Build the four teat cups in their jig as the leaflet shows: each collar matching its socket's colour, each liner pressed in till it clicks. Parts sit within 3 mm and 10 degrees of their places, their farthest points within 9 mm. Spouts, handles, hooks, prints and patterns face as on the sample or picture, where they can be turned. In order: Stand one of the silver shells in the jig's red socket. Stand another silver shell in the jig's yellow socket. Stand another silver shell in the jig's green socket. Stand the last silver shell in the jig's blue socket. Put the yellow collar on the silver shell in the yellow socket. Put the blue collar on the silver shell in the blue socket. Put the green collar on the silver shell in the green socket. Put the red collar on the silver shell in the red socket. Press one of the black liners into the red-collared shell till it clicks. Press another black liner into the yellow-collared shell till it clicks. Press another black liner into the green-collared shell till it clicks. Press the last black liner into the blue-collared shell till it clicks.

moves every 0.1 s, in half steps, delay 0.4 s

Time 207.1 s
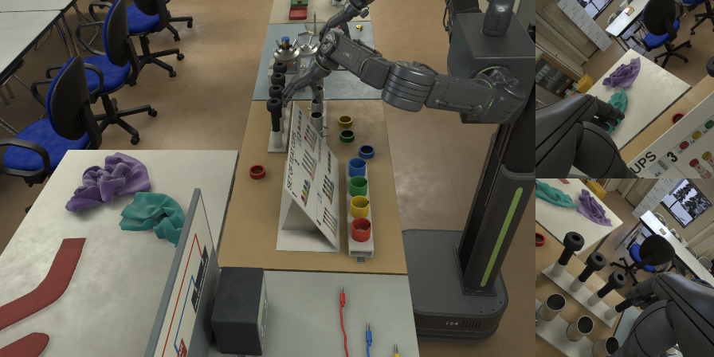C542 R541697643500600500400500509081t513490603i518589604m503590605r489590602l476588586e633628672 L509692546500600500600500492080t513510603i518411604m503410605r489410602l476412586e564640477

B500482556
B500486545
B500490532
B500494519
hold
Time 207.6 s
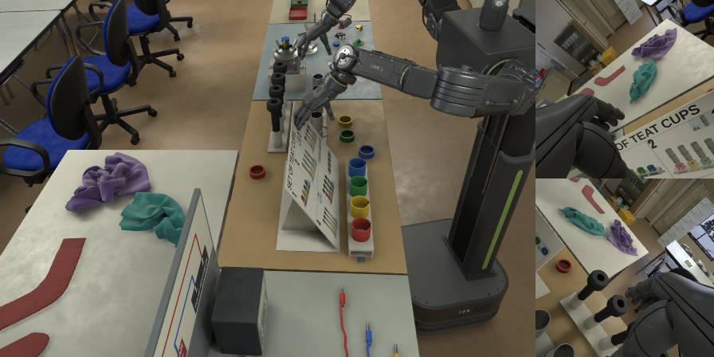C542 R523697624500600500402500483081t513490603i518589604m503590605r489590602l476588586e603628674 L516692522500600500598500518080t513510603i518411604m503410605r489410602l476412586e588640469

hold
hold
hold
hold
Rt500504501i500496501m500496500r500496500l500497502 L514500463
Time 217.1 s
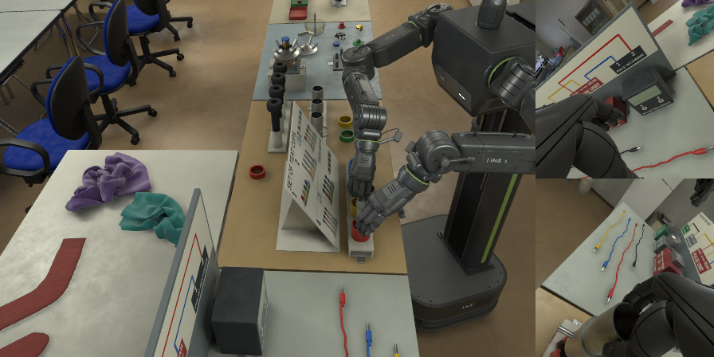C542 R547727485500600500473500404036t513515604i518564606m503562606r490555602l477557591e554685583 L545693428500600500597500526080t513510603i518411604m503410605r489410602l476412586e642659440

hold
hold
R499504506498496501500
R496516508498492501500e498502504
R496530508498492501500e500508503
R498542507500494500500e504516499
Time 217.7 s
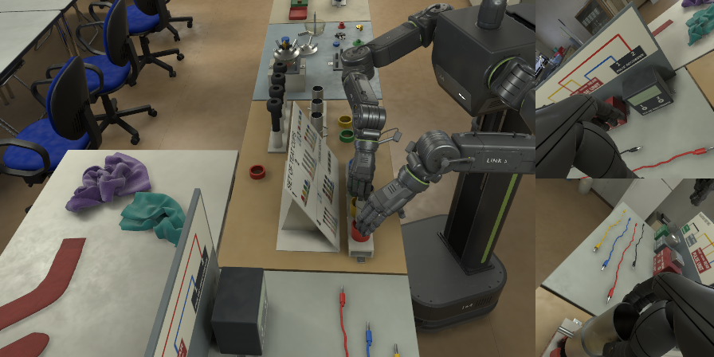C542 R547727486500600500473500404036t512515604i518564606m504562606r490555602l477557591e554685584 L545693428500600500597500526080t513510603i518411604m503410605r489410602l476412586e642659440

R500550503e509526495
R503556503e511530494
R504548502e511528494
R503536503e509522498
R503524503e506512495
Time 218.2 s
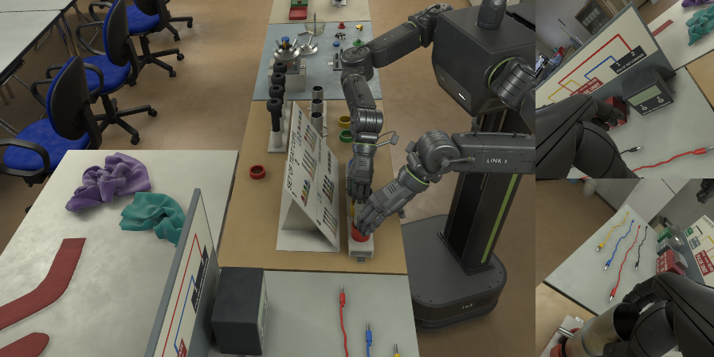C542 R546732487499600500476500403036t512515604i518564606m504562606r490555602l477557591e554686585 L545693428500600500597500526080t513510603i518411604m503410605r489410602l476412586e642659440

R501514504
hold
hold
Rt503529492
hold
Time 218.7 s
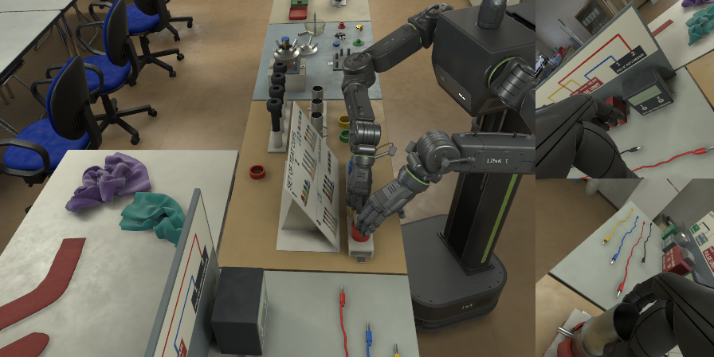C542 R546741487499600500477500403036t512515604i518564606m504562606r490555602l477557591e556691584 L545693428500600500597500526080t513510603i518411604m503410605r489410602l476412586e642659440

hold
R501498502t501515497i499491498m500493498
R501492502t499500500i500501500m500501500
R503472503500498500500t500499500r500501500l500501500
R501450507500496500500t500499500i500502500m500502500r500502500l500502500
R497430534500494500500t500499500i500502500m500502500r500503500l500503500
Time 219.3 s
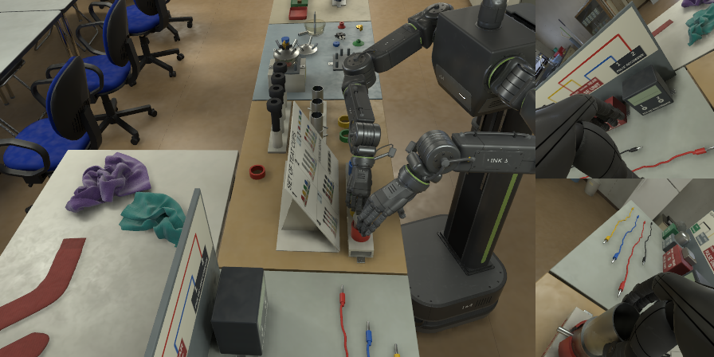C542 R546742487499600500477500403036t512514604i518563606m504562606r490555602l477557591e556691584 L545693428500600500597500526080t513510603i518411604m503410605r489410602l476412586e642659440

R493426568500492500500t500498500i500503500m500503500r500504500l500504500
R487444604499492498500t500493500i500507500m500507500r500512500l500513500
R481468629499490498500t501489500i500512500m500512500r500516500l500515500e461488623
R479490641500490500500t501489500i500512500m500512500r500515500l500515499
R478502647500490500500i500506499m500508499r500512499
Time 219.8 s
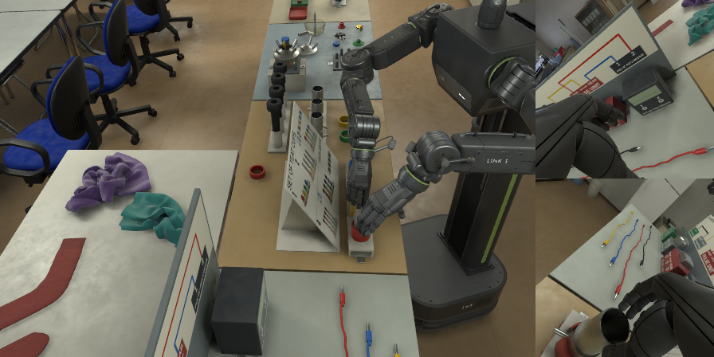C542 R546734489499600500479500402041t512512605i518566606m503565606r489558602l477559591e554689586 L545693428500600500597500526080t513510603i518411604m503410605r489410602l476412586e642659440

R481506647502490499500i500502500l500504499
R481508647502490499500l500503499
R479510649502490499500
R478510647502490499500e521496633
R478510647502490499500e529490631
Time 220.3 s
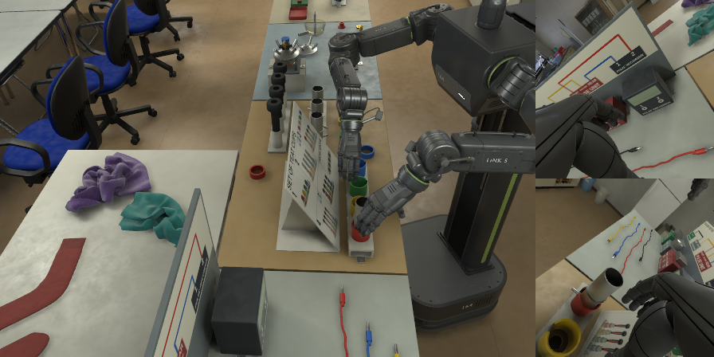C542 R542729514499600499486499401067t513499605i518579605m503579606r489577602l477578591e547686610 L545693428500600500597500526080t513510603i518411604m503410605r489410602l476412586e642659440

R478510647502490499500
R478510647502490499500
R478510647502490499500
R478508647502490499500
R479510649502490499500
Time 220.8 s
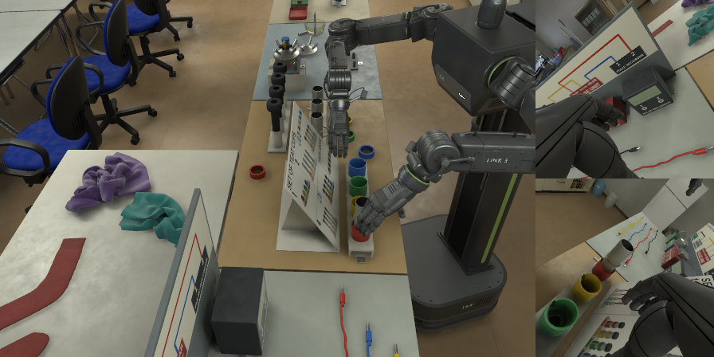C542 R537731543499600499493499400068t513499605i518580606m503579605r489579602l476580590e550687638 L545693428500600500597500526080t513510603i518411604m503410605r489410602l476412586e642659440

R478510647502490499500
R475514647502490499500
R468516645502490499500
R463522638502490499500
R460526615500492500500e535492533
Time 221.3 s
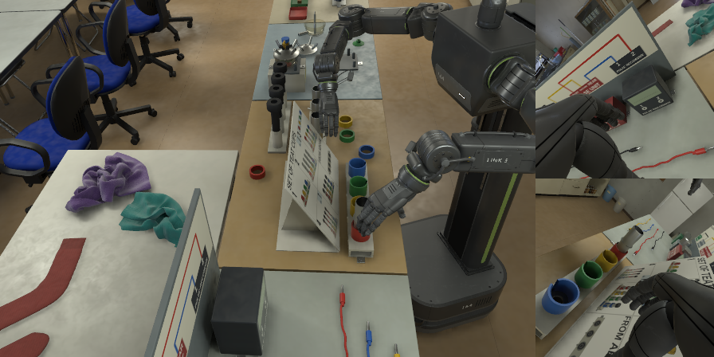C542 R533733576500600499500499400068t513499605i518580606m503579605r489579602l476580590e563685665 L545693428500600500597500526080t513510603i518411604m503410605r489410602l476412586e642659440

R463526590500494500500e520496518
R475520554e504494505
R486510527
hold
hold
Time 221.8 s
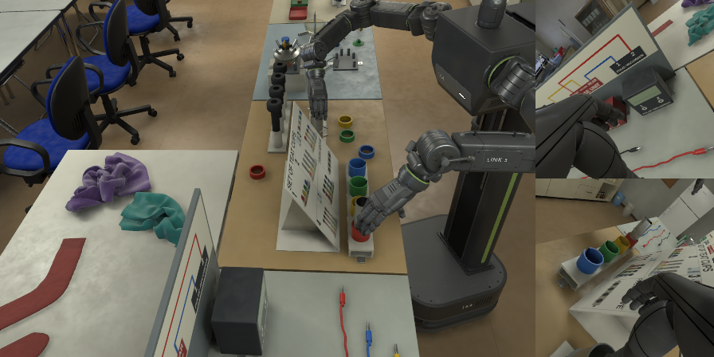C542 R525737601500600499507499400068t513499605i518580606m503579605r489579602l476580590e573683676 L545693429500600500597500526080t513510603i518411604m503410605r489410602l476412586e642659440

hold
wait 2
R503500500
hold
hold
R502520499t500505500i500496500m500494500r500493500l500495502
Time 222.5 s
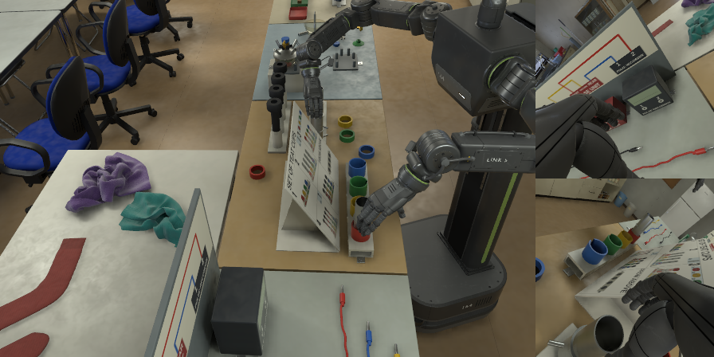C542 R523739605500600500507499400068t513499605i518580606m503579605r489579602l476580590e573682676 L545693429500600500597500526080t513510603i518411604m503410605r489410602l476412586e642659440

R502540499501498502500t500511500i500490500m500489500r500488500l500490502
R502550499t500511500i500490500m500488500r500487500l500489502
R503548500t500511500i500490500m500488500r500488500l500489500
R503534500t500510500i500489500m500488500r500488500l500489500
R503522500t500506500i500488500m500488500r500490500l500489500
Rt500499500i500496500m500500499r500497500l500496500
Rt500512498i499497499m500499499
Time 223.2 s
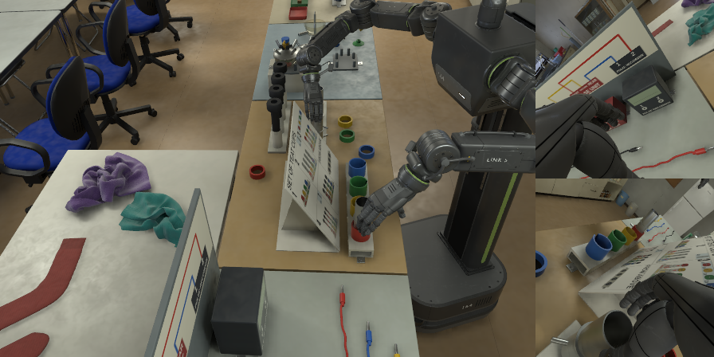C542 R523745604500600500508500400048t513509605i518570606m503568605r489567602l477569592e573684675 L545693429500600500597500526080t513510603i518411604m503410605r489410602l476412586e642659440

Rt501525494i499493497m500497498
R501496502t502527493i499491497m500495498
R501476502500504500500t502526493i500487497m500492498
R503448500500506500500t501522495
R504422499500510500500t501517497i499488498m501491498
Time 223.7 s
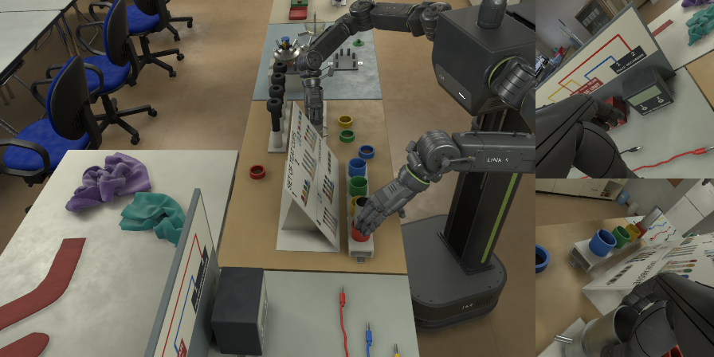C542 R524748604500600500508500400038t513512605i518562606m503563605r489558602l476560592e573686674 L545693428500600500597500526080t513510603i518411604m503410605r489410602l476412586e642659440

R509406492500512500500t500516497i499489498m501492498
R530404468500514500500t501518496m501492498
R553412439500516500500t501522495i499488498
R567430409500518500500t502525493i499486497m500491497
R572448389499518498500t502526493
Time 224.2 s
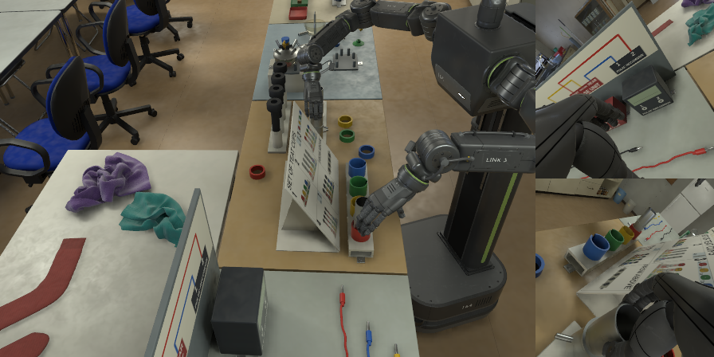C542 R524741604500600500505500400036t513515604i518563605m503564605r489559602l476560592e574684676 L545693429500600500597500526080t513510603i518411604m503410605r489410602l476412586e642659440

R564464376499518498500t502529492i500482496m501486497r500499500l501499500e449502454
R553476366497518500500r500496500l501496500e435504437
R541486361497518500500e423508413
R536490357497518500500e422512401
R530494357499518498500t502530491r500497499e422514383
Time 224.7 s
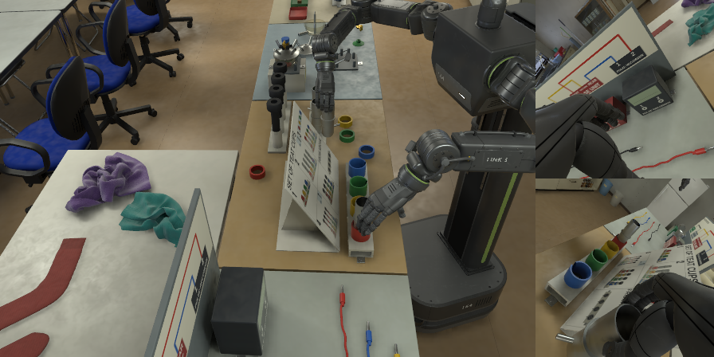C542 R535725586500600501491501400036t513515604i518563605m503564605r489558602l477560592e571680674 L545693429500600500597500526080t513510603i518411604m503410605r489410602l476412586e642659440

R529494355500518500500e427514373
R526496355498520501500e437514366
R526496355498520501500e447514360
R526496355497520500500e459514355
R524498356498518501500e470508349
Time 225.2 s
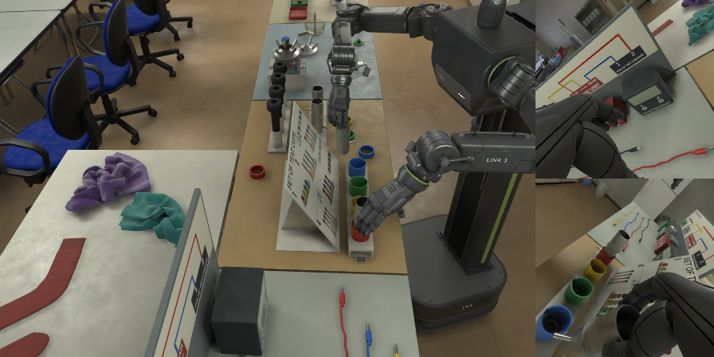C542 R541724560500600501480501402036t513514605i519562606m504563606r489555602l477556592e558682659 L545693428500600500597500526080t513510603i518411604m503410605r489410602l476412586e642659440

R526504358498518501500
R524508362498518501500
R521516380498516501500
R518520405498514501500
R510518443
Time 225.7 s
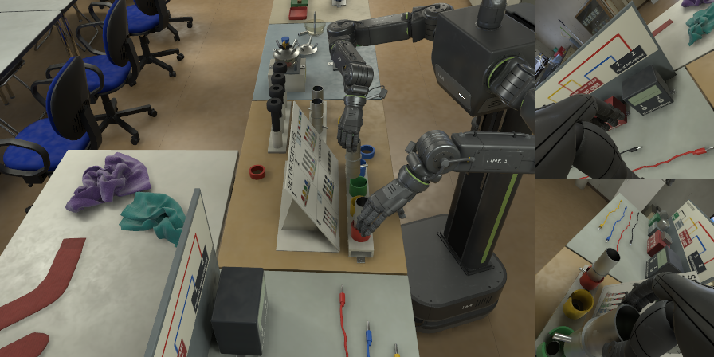C542 R546723530500600501467501405036t513514605i519562606m504563606r489555602l477556592e547684630 L545693428500600500597500526080t513510603i518411604m503410605r489410602l476412586e642659440

hold
hold
R501500502
hold
hold
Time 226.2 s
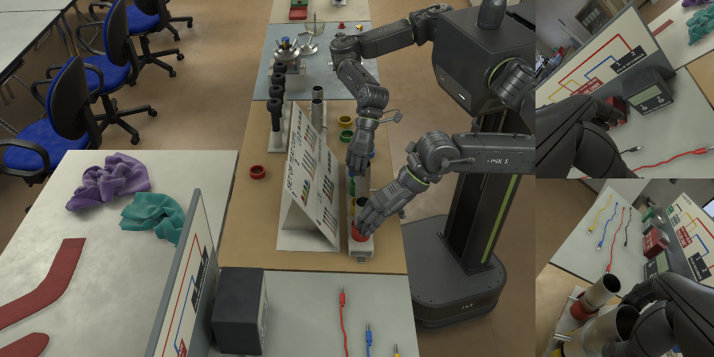C542 R549727509500600500459500409036t513514605i519562606m504563606r489555602l477556592e547686606 L545693428500600500597500526080t513510603i518411604m503410605r489410602l476412586e642659440

R503506503500504503500
R502514506501506507500
R502530506
R501542504
R501552504e506522498
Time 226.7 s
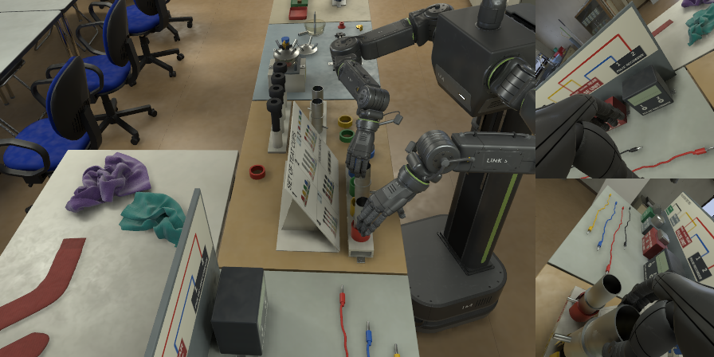C542 R549727508499600500458500409036t513514605i519562606m504563606r489555602l477556592e548687605 L545693428500600500597500526080t513510603i518411604m503410605r489410602l476412586e642659440

R501554504
R503546503
R503536503
R503522503
R503514503
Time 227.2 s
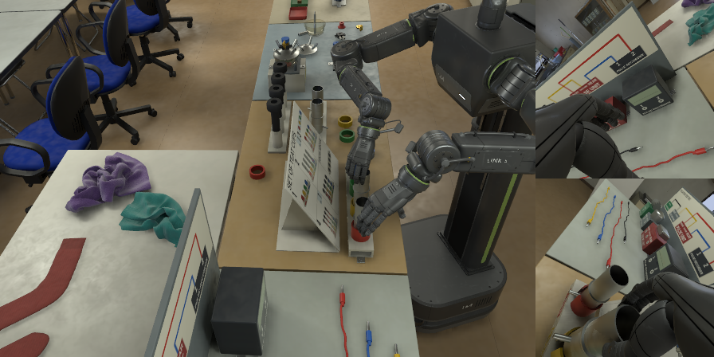C542 R549736509497600501456499410036t513514605i519562606m504563606r489555602l477556592e549691605 L545693428500600500597500526080t513510603i518411604m503410605r489410602l476412586e642659440

hold
hold
hold
Rt503531490m500487495r501499500
hold
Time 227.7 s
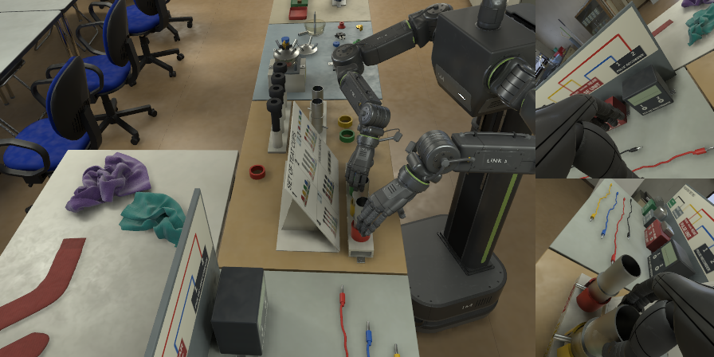C542 R549742509496600500456499410036t513514605i519562606m504563606r489555602l477556592e550694605 L545693428500600500597500526080t513510603i518411604m503410605r489410602l476412586e642659440

R500498503
R501498504
hold
hold
hold
Rt501523494i498487497m500490497
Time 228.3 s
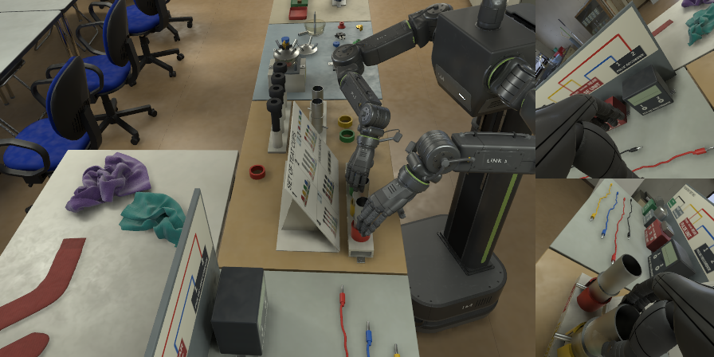C542 R549742509496600500456499410035t514514605i519562606m503563605r490555602l477556592e550694605 L545693428500600500597500526080t513510603i518411604m503410605r489410602l476412586e642659440

R501492502t500508499i499496499m500496499
R503472503t500499500i500501500m500501500r500501500l500501500
R501448507t500499500i501501500r500502500l500502500
R494430533t500499500i501502500m500502500r500503500l500503500
R489426566t500499500i500502500m500502500r500503500l500503500
R480446602502500499500t500495500i500505500m500506500r500507500l500507500e485466595
R476470626t499491500i499510500m500510500r500513501l500516500e492474620
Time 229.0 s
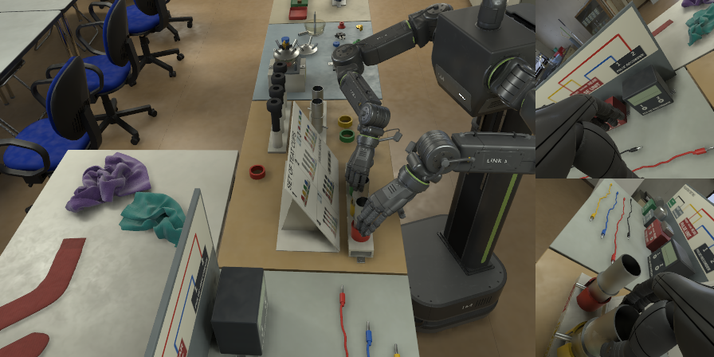C542 R549741509497600501456499410038t514513605i518563606m503563606r490555602l477556592e549694605 L545693428500600500597500526080t513510603i518411604m503410605r489410602l476412586e642659440

R473492638t499488500i499514500m500514500r500516501l500517499
R474502642500500497500t499491500m500510500r500516500l500512498
R476508644l500507498
R474510645t499499500i500501500
R474510645
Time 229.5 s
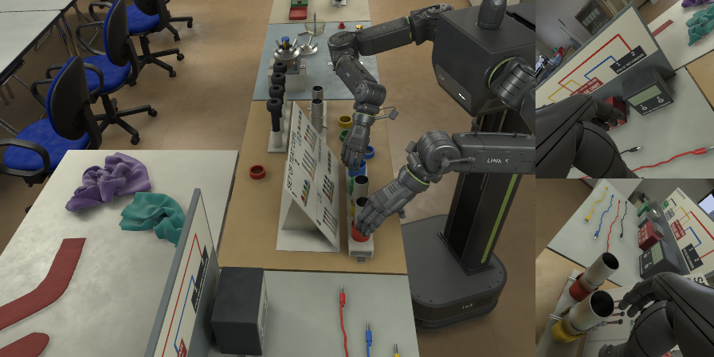C542 R546729522497600500456499410049t514508605i519569606m503570606r490564602l477566593e547687618 L545693428500600500597500526080t513510603i518411604m503410605r489410602l476412586e642659440

R471510645e558478631
R473510644
R473510644500500497500
R474510642
R473510644
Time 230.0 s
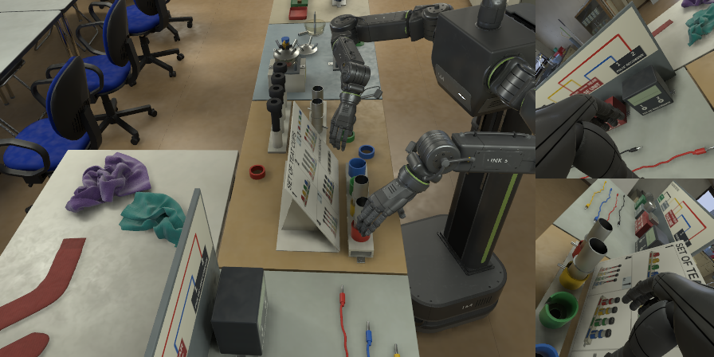C542 R541730551497600500456499410068t513499605i518580606m503580606r490579602l477579590e553686647 L545693428500600500597500526080t513510603i518411604m503410605r489410602l476412586e642659440

R473510644
R473510644
R473510641502500499500
R473510641
R473514641
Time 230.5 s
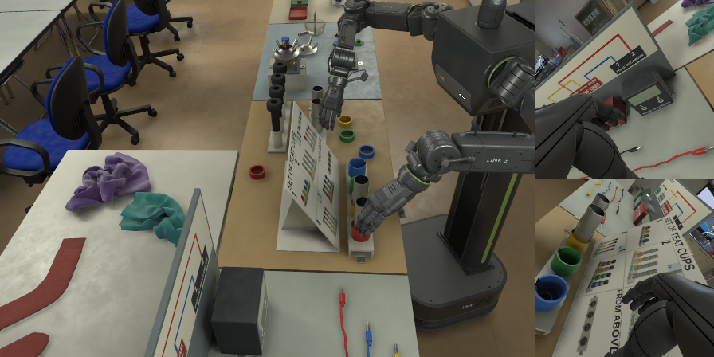C542 R535732580499600500456499410068t513499605i518579606m503580606r490579602l477579590e568681672 L545693428500600500597500526080t513510603i518411604m503410605r489410602l476412586e642659440

R472518636
R474520620
R479522595
R487516560
hold
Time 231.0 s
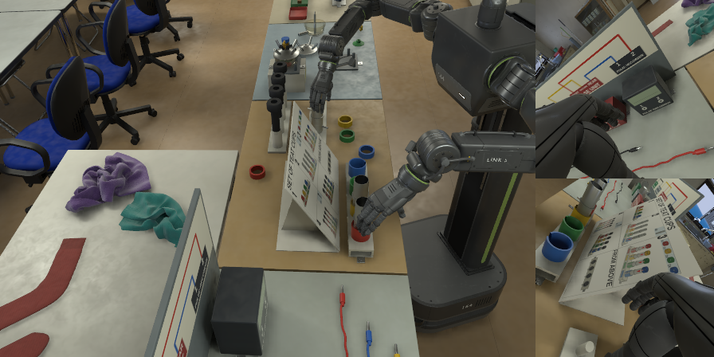C542 R530735608500600500456500410068t513499605i518579606m503580606r490579602l477579590e586676685 L545693429500600500597500526080t513510603i518411604m503410605r489410602l476412586e642659440

hold
hold
hold
hold
hold
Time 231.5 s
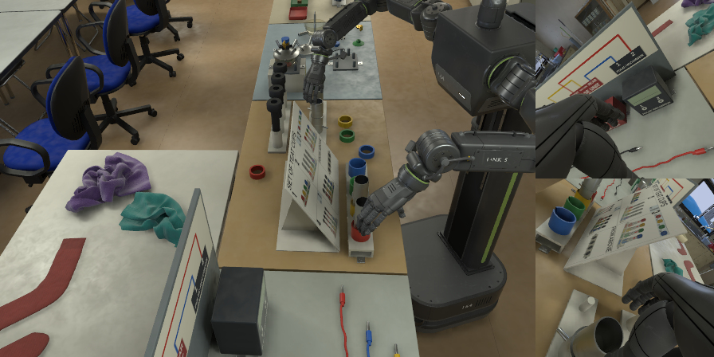C542 R525739626500600500456500410068t513499605i518579606m503580606r490579602l477579590e592675688 L545693429500600500597500526080t513510603i518411604m503410605r489410602l476412586e642659440

hold
R502498499
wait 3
R503520500499498498500t500501500i500499500m500498500r500497500l500497501
R504540499t500507500i500493500m500492500r500492500l500491502
R503552500t500510500i500490500m500489500r500488500l500488501
R503550500t500510500i500490500m500488500r500488500l499490500
R501536502t500509500i500490500m500488500r500488500
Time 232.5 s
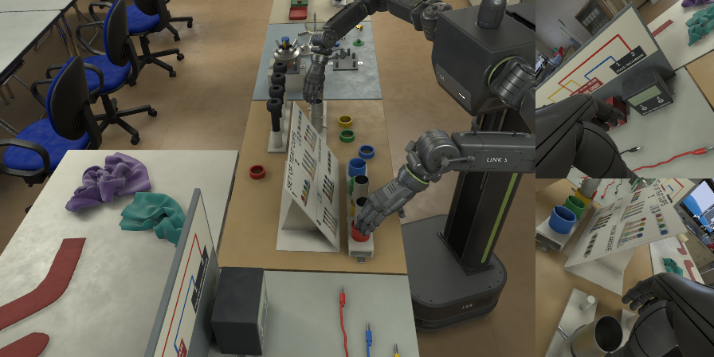C542 R525739626500600501456500410068t513499605i518579606m503580606r490579602l477579590e592675688 L545693429500600500597500526080t513510603i518411604m503410605r489410602l476412586e642659440

R503522500t500509500i500489500m500487500r500488500l500493499
R503510500t500510500i500488500m500489500r500493500l500497500
Rt500504499i500498499m501498499l500497500
Rt501517497i500495498m501497498
R501500502t502528493i499490497m501494497
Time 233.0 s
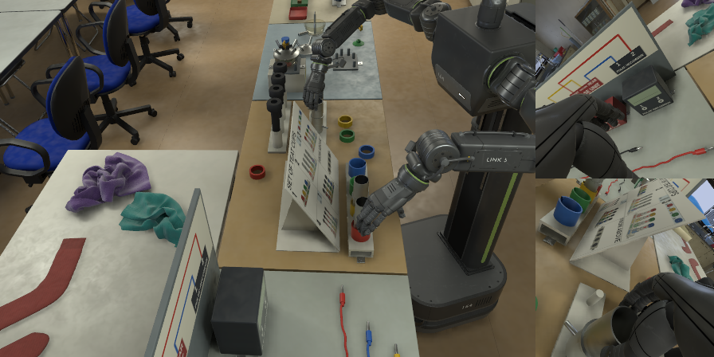C542 R526748626501600500457500410041t513511605i518566606m503564606r490563602l477564592e590677687 L545693429500600500597500526080t513510603i518411604m503410605r489410602l476412586e642659440

R503476500500496500500t502529492i499486497m500491497
R503450500500494500500t502530491i499483496m500487496r500499500l500499500
R503422497500490500500t502526493i499483496r500497500l500497500
R507406489500488500500t502528491i499482495m501486496
R516412456500484500500t502529491
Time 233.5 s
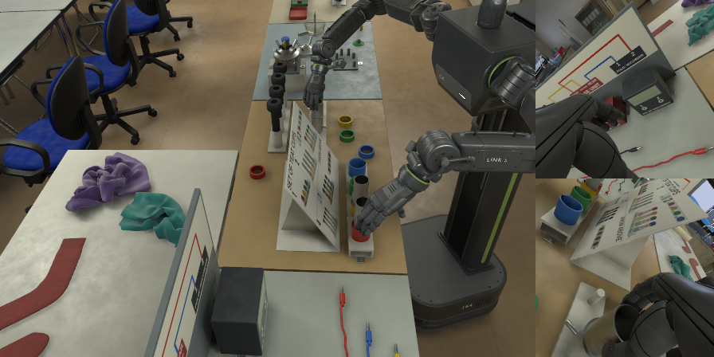C542 R526748626500600500457500410036t513514604i518563605m503563606r490558602l477560592e590677687 L545693429500600500597500526080t513510603i518411604m503410605r489410602l476412586e642659440

R525426420500482500500i500482496r500496499
R534448390499482498500e452500480
R540464375499482498500
R542474368497482500500
R543480366498480501500
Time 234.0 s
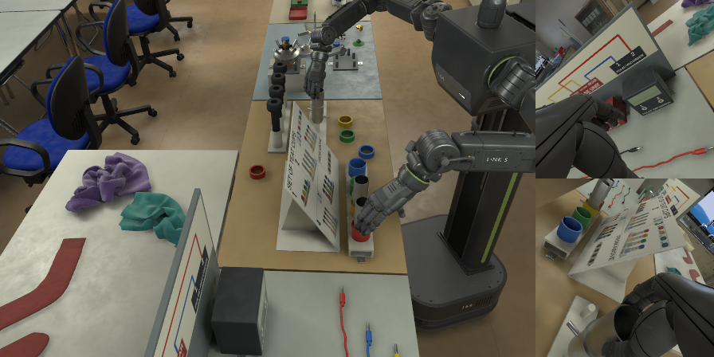C542 R527733623500600500465500407036t514514605i517562605m503563606r490556602l477557592e592675688 L545693429500600500597500526080t513510603i518411604m503410605r489410602l476412586e642659440

R543484366498480501500
R543484366500482500500
R542486365499482498500
R541486363499482498500
R539488365498480501500e416508403
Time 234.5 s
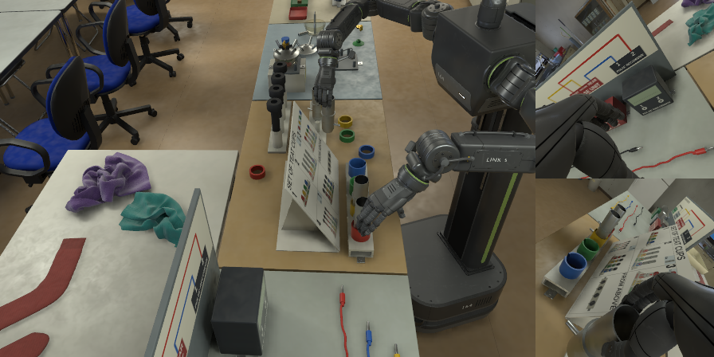C542 R534727597500600500477500403036t514514605i518562606m503562606r490554602l477557592e580676682 L545693429500600500597500526080t513510603i518411604m503410605r489410602l476412586e642659440

R539488365498482501500t500530490
R540488366498482501500
R540490366498482501500
R538496366498482501500
R537504369498482501500e453508370
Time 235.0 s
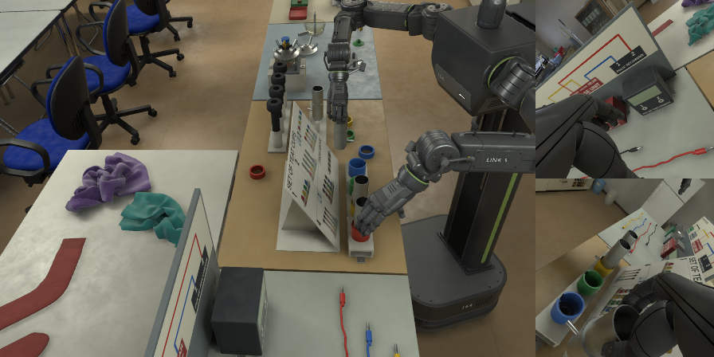C542 R542725569501600500490501400036t514514605i518562606m503562606r490554602l477557592e563679666 L545693428500600500597500526080t513510603i518411604m503410605r489410602l476412586e642659440

R534512387497484500500
R526518412497486500500
R517516448
hold
hold
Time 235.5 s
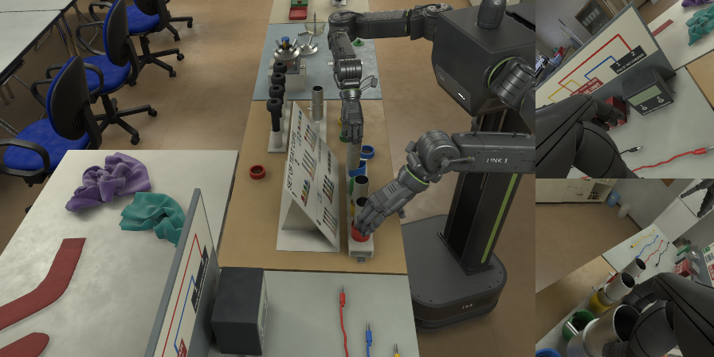C542 R549724541500600501503501400036t513514604i519562606m503562606r489554602l477557592e549681641 L545693428500600500597500526080t513510603i518411604m503410605r489410602l476412586e642659440

R501498502500500500500
hold
hold
hold
hold
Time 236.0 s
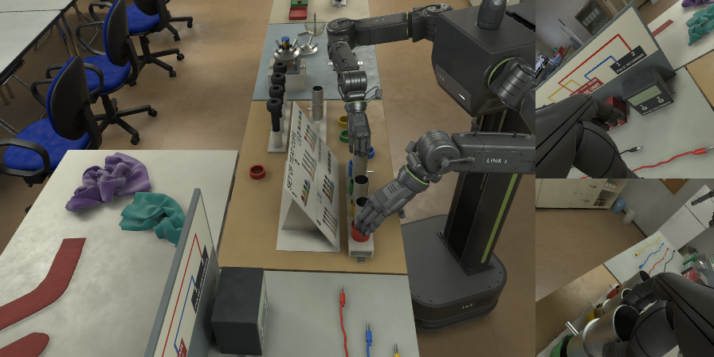C542 R552727532501600500508500400036t513514604i519562606m503562606r489554602l477557592e547682630 L545693428500600500597500526080t513510603i518411604m503410605r489410602l476412586e642659440

hold
R502496506
hold
hold
hold
R501506504
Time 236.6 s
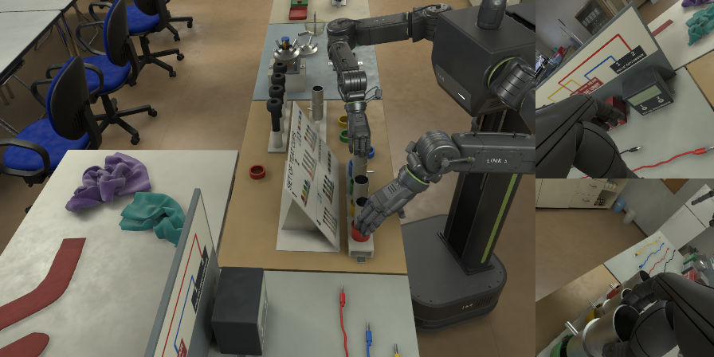C542 R551727532501600500508500400036t513514604i519562606m503562606r489554602l477557592e547682629 L545693428500600500597500526080t513510603i518411604m503410605r489410602l476412586e642659440

R501516504497502500500
R501532504
R501544504
R501554504500502500500
R503556503
R501548502
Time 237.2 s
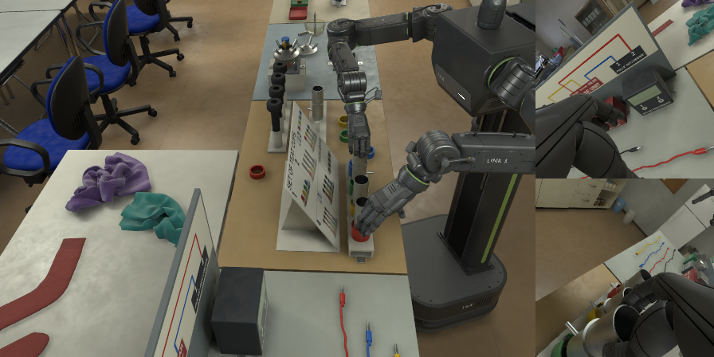C542 R551729532501600499507499400036t513514604i519562606m503562606r489554602l477557592e547684630 L545693428500600500597500526080t513510603i518411604m503410605r489410602l476412586e642659440

R501536502
R503524503
R503514503t502530491i498483495
hold
hold
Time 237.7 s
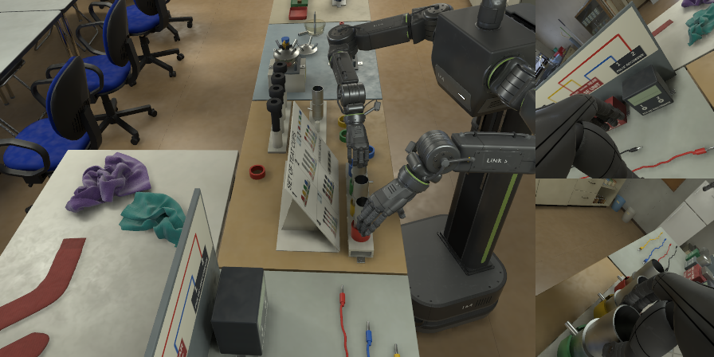C542 R551739532501600500507499400036t513514604i519562606m503562606r489554602l477557592e548689630 L545693428500600500597500526080t513510603i518411604m503410605r489410602l476412586e642659440

hold
Rt501516497i500491498m501494498r500499500
R501494502t499500500i501500500m501500500r500500501
R501474502t500499500i500501500m500501500r500501500l500501500
R501450507t500499500i500501500m500501500r500502500l500502500e494468505
R495430532t500499500i499502500m500502500r500503499l500503500
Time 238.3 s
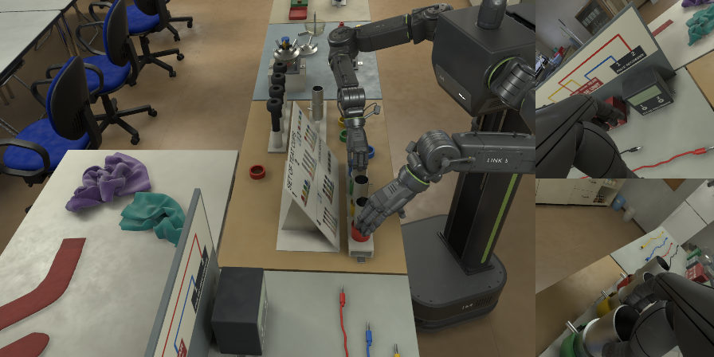C542 R551742532501600499507499400036t513514604i517562605m503562606r489554602l477557592e549691630 L545693428500600500597500526080t513510603i518411604m503410605r489410602l476412586e642659440

R489426566t500498500i500503500m500503500r500503500l500504500
R481446600t500494500i500508500m500508500r500512500l500513500
R475470624500498500500t500490500i500512500m500512500r500517500l500518499
R472492636t500489500i500512500m500512500r500516501l500517497
R473502641t500493500r500513500
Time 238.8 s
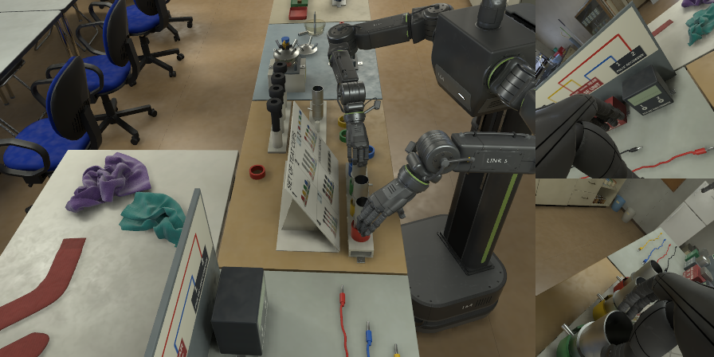C542 R551736533501600499507499400040t513511604i518564606m503564606r489556602l477559592e548687631 L545693428500600500597500526080t513510603i518411604m503410605r489410602l476412586e642659440

R473506641
R474510642e569486606
R473510644l500503499e574482600
R473510644
R472510642501500502500
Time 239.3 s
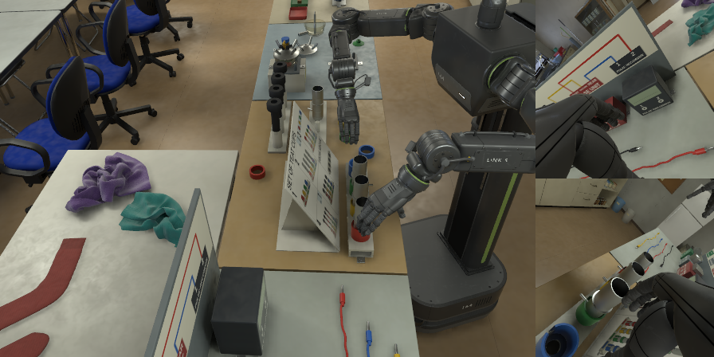C542 R546729556501600499507499400066t513500605i517578606m503578606r489576603l477578591e555683653 L545693429500600500597500526080t513510603i518411604m503410605r489410602l476412586e642659440

R472510642
R472510642
R472510642
R472510642
R472512642
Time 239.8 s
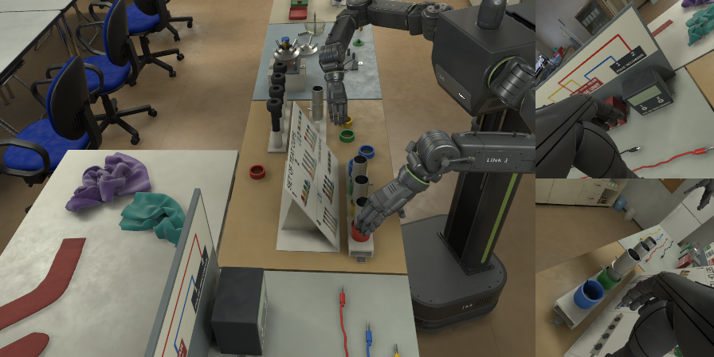C542 R541731585501600499507499400068t513499605i517579606m503579606r489580603l477580590e570680674 L545693429500600500597500526080t513510603i518411604m503410605r489410602l476412586e642659440

R473512641
R473512641
R475514640
R475518637503500500500
R478522619
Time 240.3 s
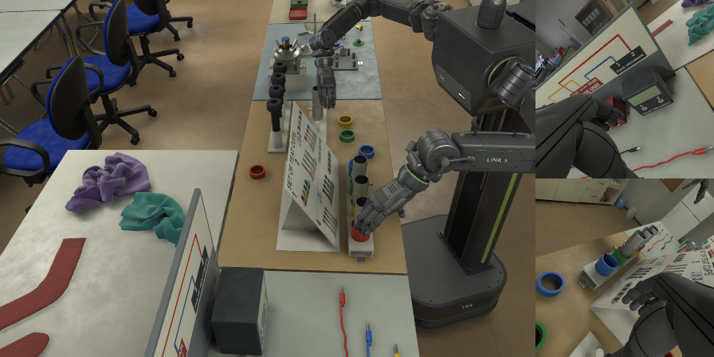C542 R534734616500600499508499400068t513499605i517579606m503579606r489580603l477581590e587676686 L545693429500600500597500526080t513510603i518411604m503410605r489410602l476412586e642659440

R482524595
R488518559
hold
hold
hold
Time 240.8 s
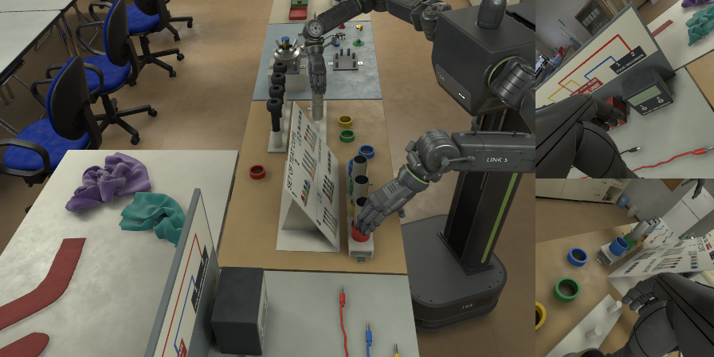C542 R529737641500600499508499400068t513499605i517579606m503579606r489580603l477581590e592675688 L545693429500600500597500526080t513510603i518411604m503410605r489410602l476412586e642659440

hold
hold
hold
R503498497
R502498496
hold
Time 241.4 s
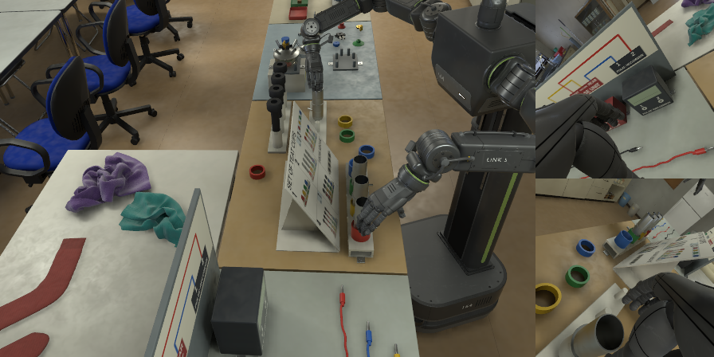C542 R528739649500600500508500400068t513499605i517579606m503579606r489580603l477581590e592675688 L545693429500600500597500526080t513510603i518411604m503410605r489410602l476412586e642659440

R502500499
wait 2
R504520502t500505500i500496500m500495500r500495500l500495502
R504538502t500511500i500490500m500490500r500490500l500490502
R504550502t500512500i500490500m500489500r500489500l500489502
R501548502t500511500i500490500m500488500r500489500l500489500
